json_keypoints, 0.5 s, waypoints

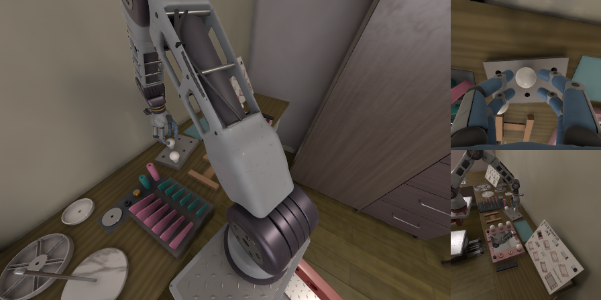R 881 -68 89, 0 0 -100, 38 -93 0, 40, tips 18 -28 147, 18 28 147, -18 28 147, -18 -28 147. Base. Camera 296 132 571, 49 -50 -72, -71 -70 0
{"arm": {"points": [880.6, -68.6, 209.3, 869.3, -40.5, 89.4, 891.7, -95.7, 89.2], "thumb": [18.2, -27.6, 146.9], "index": [18.4, 28.0, 146.9], "middle": [-18.4, 27.8, 146.8], "ring": [-18.4, -28.0, 146.7]}, "base": [0.0, 0.0, 0.000]}

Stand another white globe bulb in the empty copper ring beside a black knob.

{"arm": {"points": [880.5, -68.8, 181.2, 869.2, -40.5, 61.4, 891.7, -96.0, 61.1], "thumb": [18.1, -27.6, 146.9], "index": [18.4, 28.3, 147.0], "middle": [-18.4, 27.4, 146.8], "ring": [-18.4, -27.9, 146.8]}, "base": [0.1, 0.0, 0.000]}
